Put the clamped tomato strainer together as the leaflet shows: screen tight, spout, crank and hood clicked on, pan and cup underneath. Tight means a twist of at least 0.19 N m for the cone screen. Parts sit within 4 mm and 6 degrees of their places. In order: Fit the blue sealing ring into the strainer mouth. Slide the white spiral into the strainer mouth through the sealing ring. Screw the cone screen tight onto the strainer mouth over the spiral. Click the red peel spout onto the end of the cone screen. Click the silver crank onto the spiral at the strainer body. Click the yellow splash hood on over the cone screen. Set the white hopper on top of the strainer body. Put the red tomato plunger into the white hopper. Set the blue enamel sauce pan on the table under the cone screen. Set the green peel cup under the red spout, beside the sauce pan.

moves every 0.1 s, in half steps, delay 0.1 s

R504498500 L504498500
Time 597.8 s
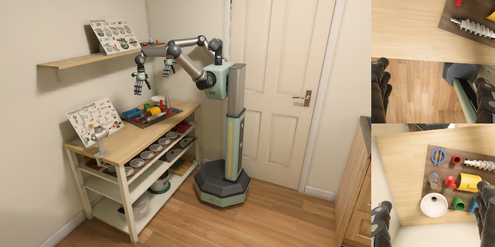C524 R458616813500600499451499413126t500425645i523574647m500574647r477574647e536544818 L412621694501600500549500587126t500576645i523426647m500426647r477426647e481545661

R504494500 L504494500
R504484500e495488498 L503482501e496486506
R504470500e496472500 L503468501e495470504
R504456500e494462496 L505456502e496460506
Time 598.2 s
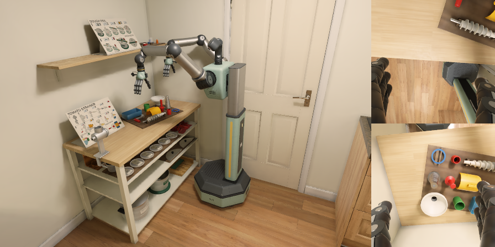C524 R458613813500600499451499413126t500425645i523574647m500574647r477574647e536541818 L412618694501600500549499587126t500576645i523426647m500426647r477426647e481541661

R504448500e494460490 L504446500e497456510
R503448501e494460490 L504446500e497456510
R503454501e495460493 L504452500e497458508
R504458500e495462498 L503458501e496458506
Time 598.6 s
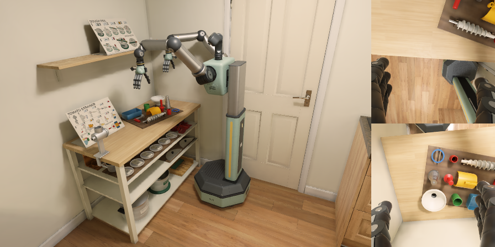C524 R458602813500600499451499413126t500425645i523574647m500574647r477574647e536531817 L413607694501600500549499587126t500576645i523426647m500426647r477426647e481531662

R504458500e495462498 L503458501e496458506
R505458502e495462498 L503456501e496460506
R505460502e495464498 L504458500e495462504
R504458500e494464496 L504458500e496462506
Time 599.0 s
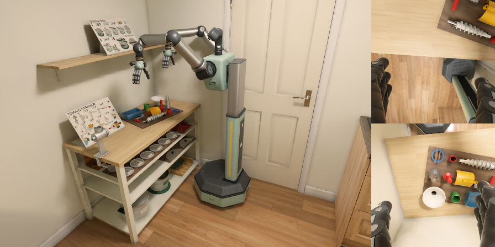C524 R458592813500600499451499413126t500425645i523574647m500574647r477574647e536522817 L412598694501600500549499587126t500576645i523426647m500426647r477426647e481522662

R504460500e495464498 L504458500e495462504
R504470500e495466504 L503466501e492464501
R504484500e494478507 L504484500e491478499
hold
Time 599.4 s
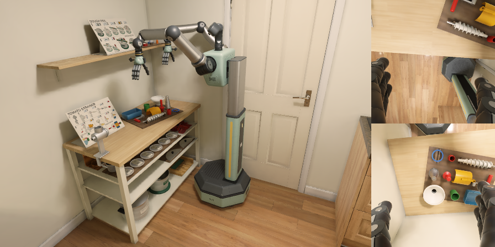C524 R458586813500600499451499413126t500425645i523574647m500574647r477574647e536514818 L412591694501600500549499587126t500576645i523426647m500426647r477426647e481515661

R503498501 L503498503
hold
hold
hold
B498504497
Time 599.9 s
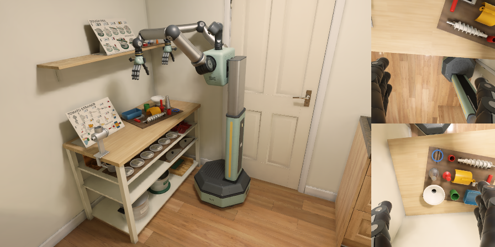C524 R457586813500600499451499413126t500425645i523574647m500574647r477574647e536514818 L412591695501600500549499587126t500576645i523426647m500426647r477426647e481515661

B493515488
L503498497 B487529478
B483540470
B480547465
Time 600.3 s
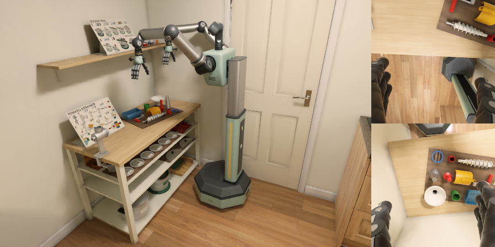C524 R461587811500600499447499415126t500425645i523574647m500574647r477574647e540514809 L410591695501600499553500585126t500576645i523426647m500426647r477426647e476515655

B479548464
B482543468
B486533475
B492520484
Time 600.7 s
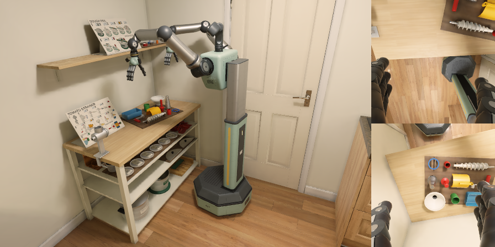C524 R466586797500600500439500421126t500425645i523574647m500574647r477574647e544515792 L403592687501600501561499579126t500576645i523426647m500426647r477426647e465515645

hold
hold
hold
hold
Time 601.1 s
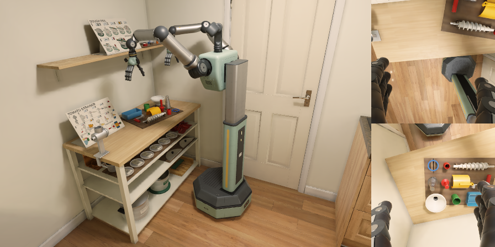C524 R467587800500600499437499422126t500425645i523574647m500574647r477574647e545514791 L402591690501600500563500578126t500576645i523426647m500426647r477426647e464514645

hold
hold
hold
hold
